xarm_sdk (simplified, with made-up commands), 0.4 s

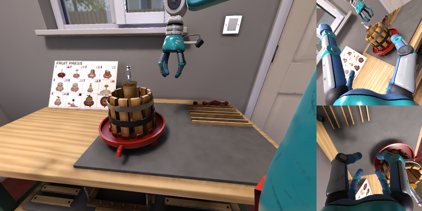R 436 -449 223, 1 1 -100, 31 95 2, 49, tips 0 -31 123, 31 0 123, 0 31 123, -31 0 123. L 457 12 216, 13 -98 -13, -99 -12 -8, 120, tips 0 67 123, 93 0 112, 0 -66 123, -93 0 112. Base. Head -46 24. Camera 141 -66 298, 63 -66 -41, -72 -70 0
right.set_servo_cartesian([435.5, -448.9, 222.5, 179.1, 0.2, 161.8])
right.set_gripper_position(329)
right.move_thumb(0.0, -31.4, 123.2)
right.move_index(31.1, 0.0, 123.4)
right.move_middle(0.0, 30.8, 122.9)
right.move_ring(-31.1, 0.0, 123.1)
left.set_servo_cartesian([456.8, 12.0, 216.2, -147.9, -81.2, -114.8])
left.set_gripper_position(810)
left.move_thumb(0.0, 67.2, 122.8)
left.move_index(92.7, 0.0, 111.6)
left.move_middle(0.0, -66.5, 122.9)
left.move_ring(-92.7, 0.0, 111.6)
base.move(0.0, 0.0, 0.0)
head.move(-46.0, 24.0)

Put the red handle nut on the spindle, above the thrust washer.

right.set_servo_cartesian([404.2, -560.3, 170.4, 179.7, 0.3, 166.9])
right.set_gripper_position(331)
right.move_thumb(0.0, -31.0, 123.7)
right.move_index(31.4, 0.0, 123.5)
right.move_middle(0.0, 31.5, 123.6)
right.move_ring(-30.9, 0.0, 123.5)
left.set_servo_cartesian([456.9, 12.0, 216.1, -147.9, -81.2, -114.7])
left.set_gripper_position(808)
left.move_thumb(0.0, 66.4, 123.0)
left.move_index(95.5, 0.0, 109.0)
left.move_middle(0.0, -66.2, 122.7)
left.move_ring(-95.5, 0.0, 109.0)
base.move(0.2, 0.0, 0.0)
